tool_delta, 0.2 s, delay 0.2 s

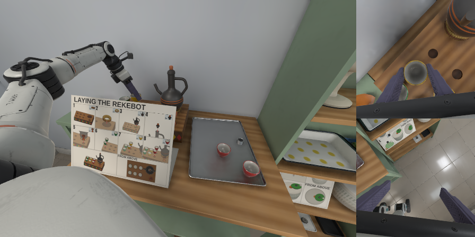R 436 181 -69, 21 97 15, 57 0 -82, 128. L -237 341 674, 28 93 23, 63 0 -78, 57. Base. Head 40 37. Camera 497, 0 60 80, 100 0 0

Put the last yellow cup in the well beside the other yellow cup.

R500500500 L495501514500500500490 B500500500
